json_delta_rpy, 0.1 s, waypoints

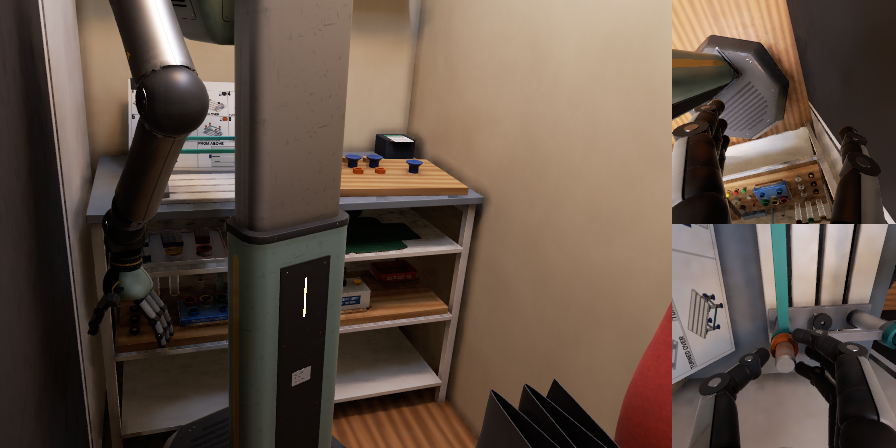R 614 -35 971, -2 0 -100, -94 34 2, 41, tips 0 -26 145, 23 18 144, 0 32 147, -23 19 146. L 75 252 671, 0 2 -100, 66 75 1, 126, tips 0 76 145, 23 -74 147, 0 -74 147, -23 -74 147. Base. Camera -929 575 1301, 71 -61 -35, -63 -78 6

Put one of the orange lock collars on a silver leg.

{"right": {"position": {"x": -2.2, "y": -0.4, "z": 4.3}, "rotation": {"roll": -0.2, "pitch": -0.2, "yaw": 0.0}, "grip": 0.42, "thumb": {"thumb_x": 0.0, "thumb_y": -7.0, "thumb_z": -1.0}, "index": {"index_x": 0.0, "index_y": 10.8, "index_z": 2.3}, "middle": {"middle_x": 0.0, "middle_y": 4.0, "middle_z": -1.0}, "ring": {"ring_x": 0.0, "ring_y": 11.4, "ring_z": 0.1}}, "left": {"position": {"x": -0.1, "y": 0.1, "z": -0.1}, "rotation": {"roll": -0.1, "pitch": -0.1, "yaw": -0.4}}, "base": {"forward": 0.3, "left": -0.5, "turn_left": 0.1}}
